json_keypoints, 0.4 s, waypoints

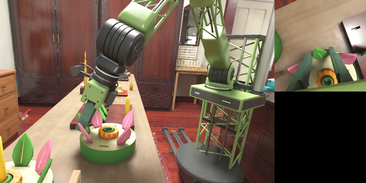R 1036 206 857, 31 -24 -92, -60 -80 1, 41. Base. Camera 1169 643 1077, -55 -79 -25, -83 56 7
{"arm": {"points": [999.7, 234.7, 967.7, 1054.7, 230.0, 856.8, 1017.9, 181.2, 857.6]}, "base": [0.0, 0.0, 0.000]}

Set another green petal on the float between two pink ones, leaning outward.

{"arm": {"points": [965.2, 203.7, 1018.8, 1013.5, 208.1, 904.9, 979.6, 157.2, 905.0]}, "base": [0.2, 0.3, 0.000]}
